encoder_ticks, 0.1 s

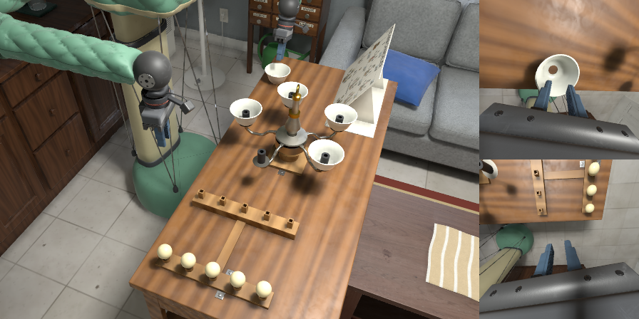R joints 97 94 -105 115 -94 83 1, 549 -641 352, 0 0 -100, 34 -94 0, 22. L joints 72 64 -117 131 -126 46 -93, 463 216 114, 6 -32 -94, 16 -93 33, 30. Torso joints 889. Camera 1131 -1228 1101, -36 60 -72, 85 52 1
3151,3121,853,3358,980,2987,2061,22,2869,2774,721,3541,610,2571,993,30,889

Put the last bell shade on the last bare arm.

3151,3120,852,3356,980,2987,2060,22,2857,2818,708,3523,629,2513,925,30,889
